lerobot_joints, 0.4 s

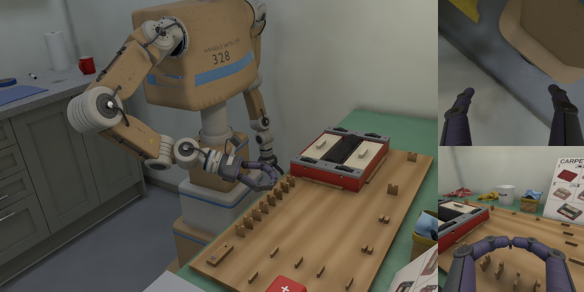R joints 41 74 -109 120 52 -15 142, 404 -319 924, 90 32 -29, 33 -94 -1, 3, tips 0 -10 130, 0 9 130. L joints -17 12 -16 39 -4 -14 60, 47 332 463, 9 0 -100, -76 -65 -7, 126, tips 0 75 146, 0 -74 147. Torso joints 528. Base. Camera 754 -1030 1409, -53 73 -43, 83 55 -9
{"right_j1.pos": 40.5, "right_j2.pos": 73.6, "right_j3.pos": -109.2, "right_j4.pos": 120.5, "right_j5.pos": 52.2, "right_j6.pos": -14.7, "right_j7.pos": 142.2, "right_grip.pos": 2, "right_thumb_x.pos": 0.0, "right_thumb_y.pos": -10.4, "right_thumb_z.pos": 129.8, "right_index_x.pos": 0.0, "right_index_y.pos": 9.2, "right_index_z.pos": 130.2, "left_j1.pos": -16.8, "left_j2.pos": 11.6, "left_j3.pos": -15.7, "left_j4.pos": 39.0, "left_j5.pos": -4.5, "left_j6.pos": -14.0, "left_j7.pos": 60.4, "left_grip.pos": 100, "left_thumb_x.pos": 0.0, "left_thumb_y.pos": 74.5, "left_thumb_z.pos": 146.0, "left_index_x.pos": 0.0, "left_index_y.pos": -74.0, "left_index_z.pos": 146.6, "t1.pos": 528.3, "forward.pos": 0.0, "left.pos": 0.0, "turn_left.pos": 0.0}

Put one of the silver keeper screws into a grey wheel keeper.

{"right_j1.pos": 45.3, "right_j2.pos": 64.3, "right_j3.pos": -105.6, "right_j4.pos": 118.5, "right_j5.pos": 39.6, "right_j6.pos": -14.8, "right_j7.pos": 141.3, "right_grip.pos": 0, "right_thumb_x.pos": 0.0, "right_thumb_y.pos": -9.0, "right_thumb_z.pos": 129.1, "right_index_x.pos": 0.0, "right_index_y.pos": 6.3, "right_index_z.pos": 128.8, "left_j1.pos": -16.8, "left_j2.pos": 11.7, "left_j3.pos": -15.7, "left_j4.pos": 39.1, "left_j5.pos": -4.5, "left_j6.pos": -14.1, "left_j7.pos": 60.4, "left_grip.pos": 100, "left_thumb_x.pos": 0.0, "left_thumb_y.pos": 74.6, "left_thumb_z.pos": 146.0, "left_index_x.pos": 0.0, "left_index_y.pos": -74.1, "left_index_z.pos": 146.5, "t1.pos": 528.3, "forward.pos": 0.0, "left.pos": 0.0, "turn_left.pos": 0.0}
